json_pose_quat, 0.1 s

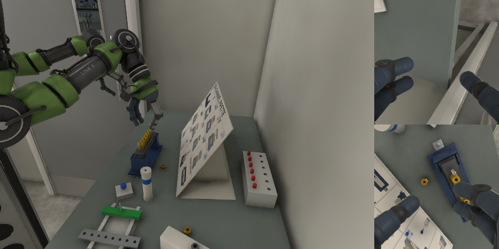R 333 -190 212, -2 6 -100, -41 91 6, 36, tips 0 -27 145, 12 27 147, -12 26 147. L 386 199 200, 50 -19 -85, -56 67 -48, 50, tips 0 34 146, 12 -33 147, -12 -33 147. Base. Camera 78 -750 533, 53 70 -47, 80 -60 2
{"right": {"position": [0.333, -0.190, 0.212], "rotation": [0.003, 0.212, -0.977, -0.033], "gripper": 0.036, "thumb": [0.000, -0.027, 0.145], "index": [0.012, 0.027, 0.147], "middle": [-0.012, 0.026, 0.147]}, "left": {"position": [0.386, 0.199, 0.200], "rotation": [0.203, -0.358, 0.892, -0.186], "gripper": 0.050, "thumb": [0.000, 0.034, 0.146], "index": [0.012, -0.033, 0.147], "middle": [-0.012, -0.033, 0.147]}, "base": [0.000, 0.000, 0.000]}

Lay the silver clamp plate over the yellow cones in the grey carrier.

{"right": {"position": [0.334, -0.192, 0.212], "rotation": [0.004, 0.212, -0.977, -0.033]}, "left": {"position": [0.388, 0.198, 0.199], "rotation": [0.204, -0.358, 0.892, -0.187], "thumb": [0.000, 0.035, 0.146]}, "base": [-0.021, 0.008, -0.034]}
